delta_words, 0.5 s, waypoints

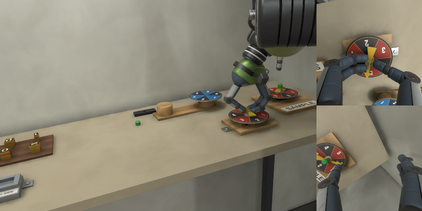R 405 228 1014, -7 98 21, 12 -20 97, 126, tips 0 -75 146, 12 74 147, -12 74 147. L 227 313 728, 1 100 -2, -100 0 -10, 9, tips 0 16 129, 12 -10 131, -12 -10 130. Camera 352, -3 35 94, 100 9 0

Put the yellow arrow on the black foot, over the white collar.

R right 0 L right 0 open 14t500509500i500490500m500491500
